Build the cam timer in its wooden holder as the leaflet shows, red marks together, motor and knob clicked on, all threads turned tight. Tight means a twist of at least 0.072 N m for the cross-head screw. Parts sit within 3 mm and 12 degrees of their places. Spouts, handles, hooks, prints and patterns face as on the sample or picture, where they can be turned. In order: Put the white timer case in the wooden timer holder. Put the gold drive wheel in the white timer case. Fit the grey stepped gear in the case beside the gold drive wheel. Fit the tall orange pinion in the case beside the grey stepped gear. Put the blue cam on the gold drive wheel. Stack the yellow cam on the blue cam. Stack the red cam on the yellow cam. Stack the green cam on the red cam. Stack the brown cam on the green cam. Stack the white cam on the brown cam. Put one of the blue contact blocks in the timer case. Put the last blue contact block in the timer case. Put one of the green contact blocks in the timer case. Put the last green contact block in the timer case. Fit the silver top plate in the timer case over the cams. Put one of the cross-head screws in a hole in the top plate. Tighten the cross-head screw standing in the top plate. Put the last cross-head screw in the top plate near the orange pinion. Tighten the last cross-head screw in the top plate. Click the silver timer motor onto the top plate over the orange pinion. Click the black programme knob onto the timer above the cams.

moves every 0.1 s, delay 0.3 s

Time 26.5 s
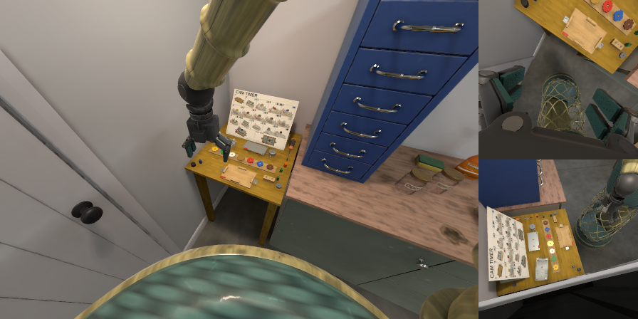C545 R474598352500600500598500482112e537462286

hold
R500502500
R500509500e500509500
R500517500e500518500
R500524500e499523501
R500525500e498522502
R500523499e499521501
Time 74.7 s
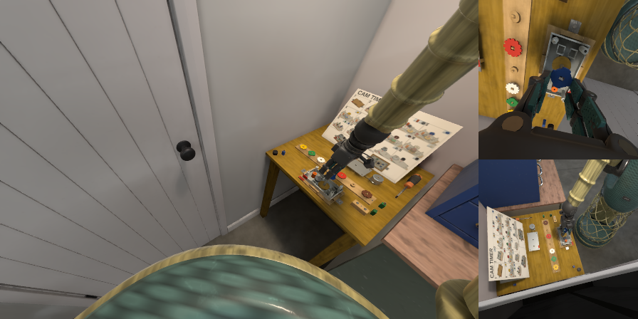C545 R594629359491599515415500448037e571468296

hold
hold
R500500500
hold
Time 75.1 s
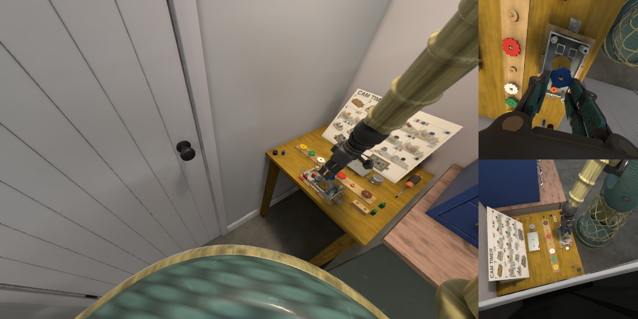C545 R594629359491598515415500448037e572468296

hold
R499501500500498499500
R499503500500496499500
R498508500500494499500
R498513501500494500500
R499516501500496500500
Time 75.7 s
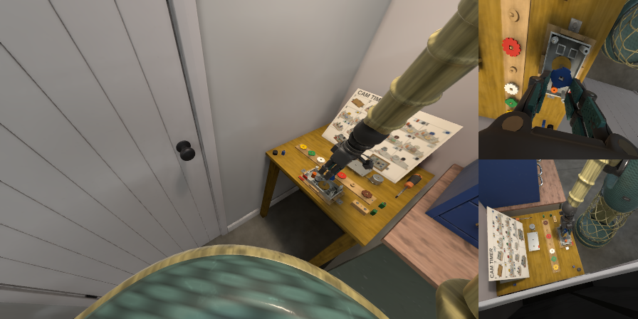C545 R593629359491599515416501446037e572468297

R500516500
R500514499
R500512499
R499513500
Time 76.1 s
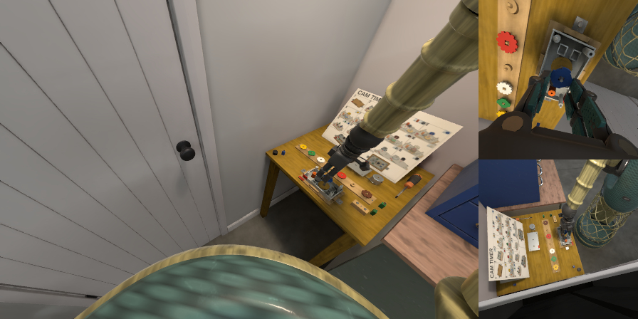C545 R593635359491599514420501440037e576472301

R500515500
R500512500
R500507500
R500503500
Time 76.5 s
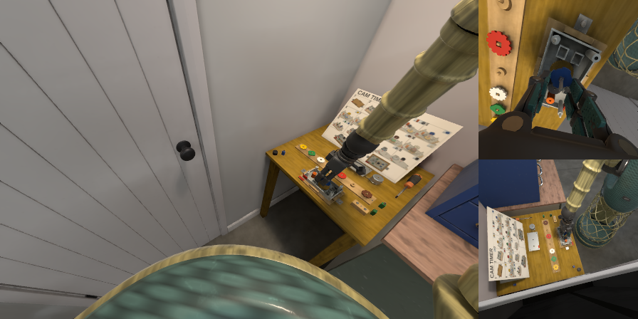C545 R593641359491599514420501440037e580476305

hold
hold
hold
R500500500500500500510
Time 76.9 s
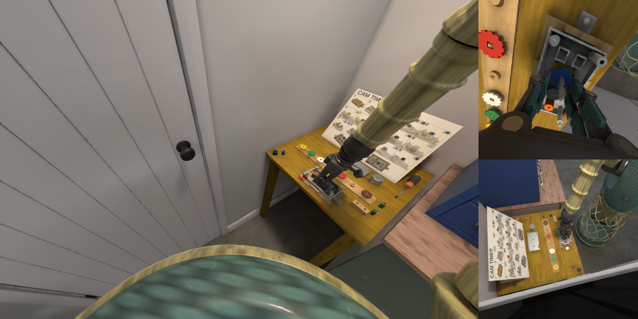C545 R593644359491599514420501440037e582477306

R500500500500500500506
hold
hold
R499496499
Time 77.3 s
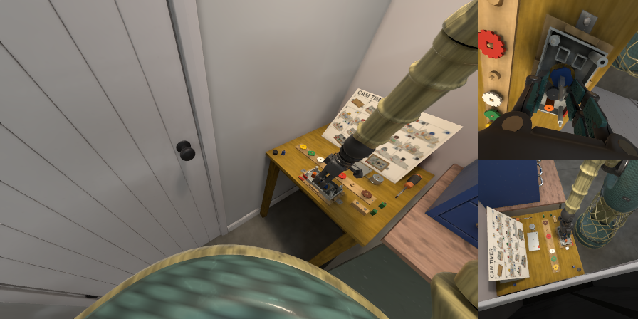C545 R593644359491599514420501440043e582477306

R499491499
R499482500
R499470501
R499464507500496499500
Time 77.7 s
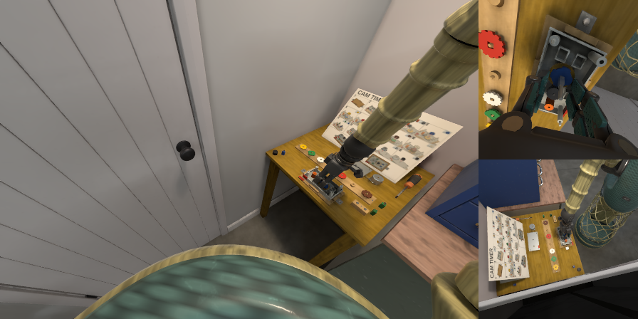C545 R593641359491599514420501440043e581476305

R499465517500488498500
R499477530499479497500e487499500
R499492540499473497500
R499504545499470496500
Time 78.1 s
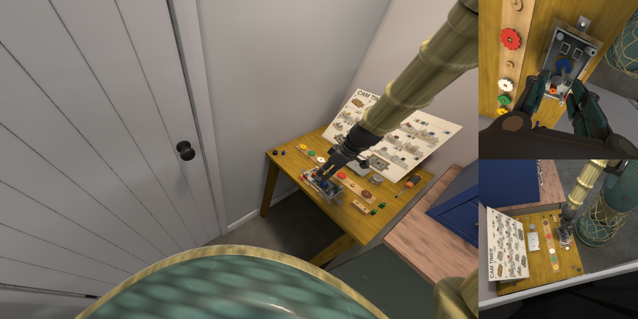C545 R593628362491599513425502434043e572469298

R498508546499469496500
R497509545499469496503
R498510545499469496500
R499512545500470497500
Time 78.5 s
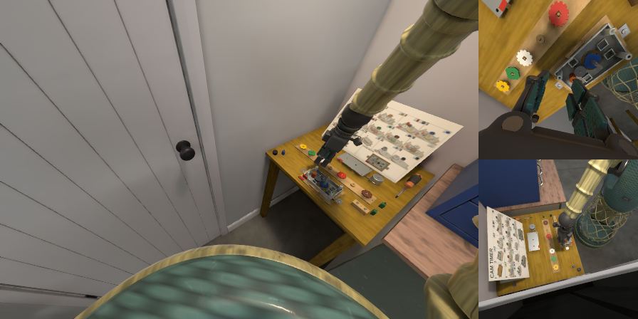C545 R592628383492599506465503406043e571476307

R498513545500470497500
R497513545500470496500
R497513543500471496500
R498514540500473497500
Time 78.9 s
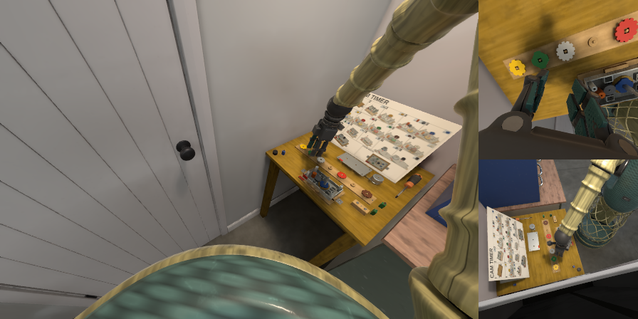C545 R592633403495600502511502401046e575487319

R500516535500476497500
R500516525500483498500
R499514513501491499500
R498508504
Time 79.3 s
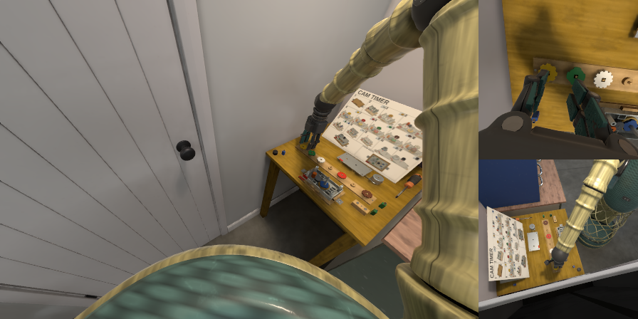C545 R591639418499600499545500410046e577501330

R499503500501499500500
hold
hold
hold
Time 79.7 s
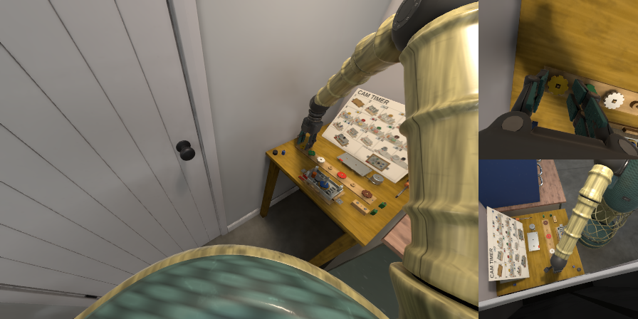C545 R591643421500600500552500415046e578505333

R501499499
hold
R500500500
hold
hold
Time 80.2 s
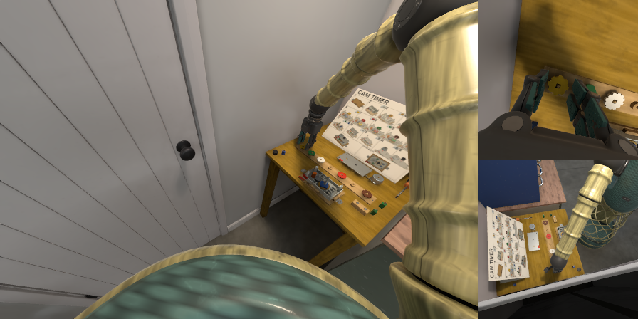C545 R591643421500600500552500415046e578505333

hold
R499499500
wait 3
R499503500
R499505500
R499506500
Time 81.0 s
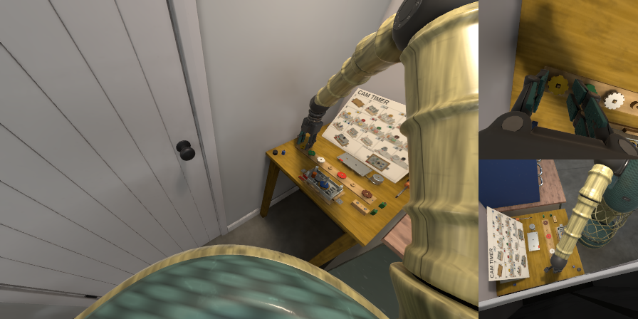C545 R591643421500600500552500415046e578505333

R500506500
hold
hold
R499500499
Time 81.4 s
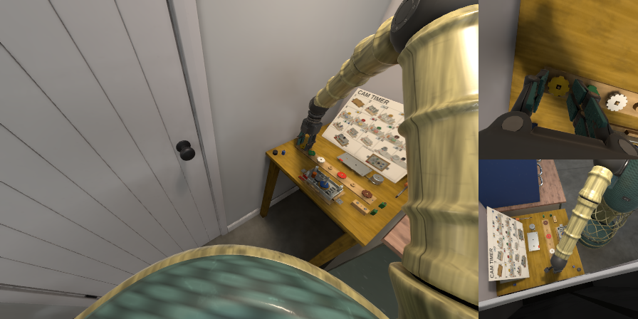C545 R590645421500600500552500415046e578506334

R499500499500500500485
hold
hold
hold
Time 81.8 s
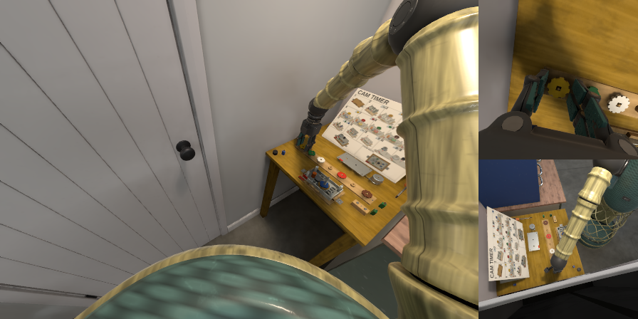C545 R590646421500600500552500415046e578506334

R500499500
R500494500500500500494
R500488498500499500500
R501483486500491500500e508483487
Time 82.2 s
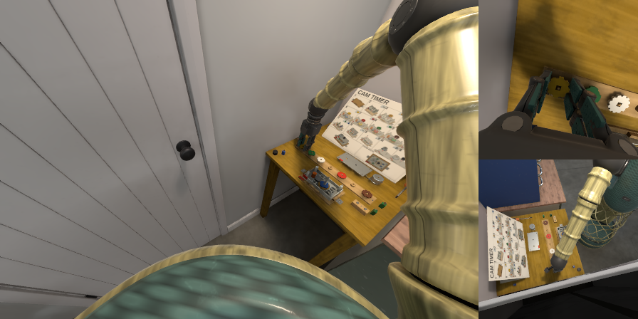C545 R590646421500600500552500415036e578506334

R502481473500482500500e516475478
R502482462500475500500e521471473
R502484457499470500500e524471470
R502487455499468500500e526474469
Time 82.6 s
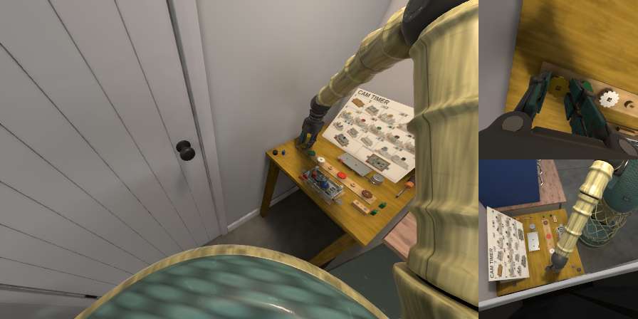C545 R591639413500600501567500426036e581499328

R502489454499468500500e527477468
R503489453499469500500e528479467
R504489454499468500500
R504490454499468500500
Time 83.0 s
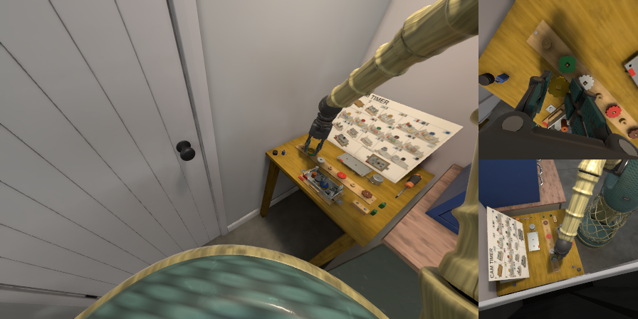C545 R592633394501600501593500464036e591488314

R504491454499469500500
R503491454499469500500
R503492455499469500500
R503495460499472500500
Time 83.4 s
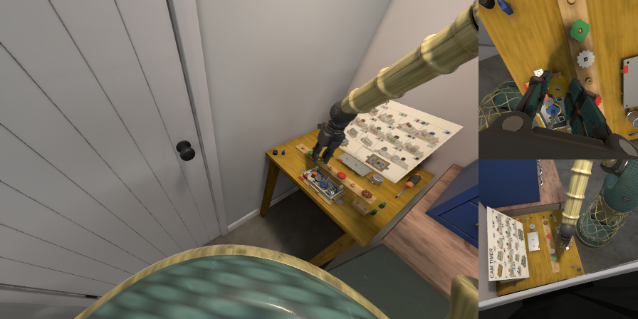C545 R594629376501600501600499505036e603480299

R503499466499477500500e523498475
R502504478499485500500
R501507489499493500500
R499505496499497500500
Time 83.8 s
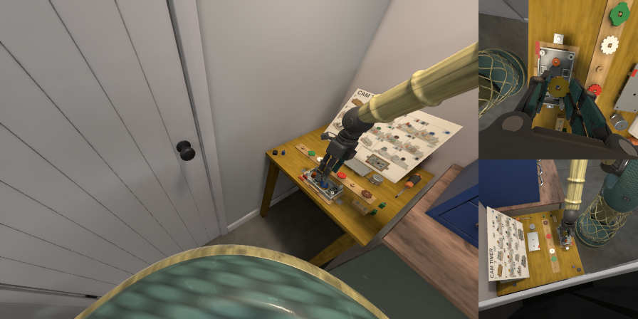C545 R595627359501600501589499546036e613476285

R499502499500499500500
hold
hold
hold
